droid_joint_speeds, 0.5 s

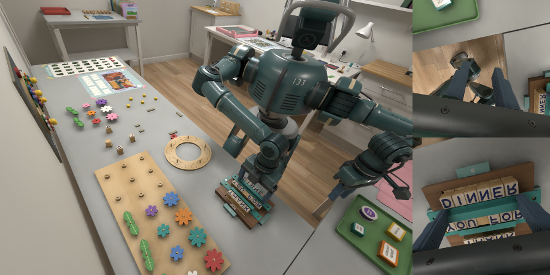R joints 97 -5 -104 77 -80 78 94, 427 101 52, 0 0 -100, 26 97 -1, 99. L joints 109 82 -100 128 97 -95 96, 332 331 128, 1 1 -100, 76 -65 0, 34. Torso joints 312. Base. Camera 864 122 598, -66 -35 -66, -57 82 13

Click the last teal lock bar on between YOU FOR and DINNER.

[0.01, 0.01, 0.01, 0.01, 0.01, 0.00, 0.00, 0.18, 0.00, 0.00, 0.00, 0.00, 0.00, 0.00, 0.00, 0.69, 0.000, 0.000, 0.000, 0.000]
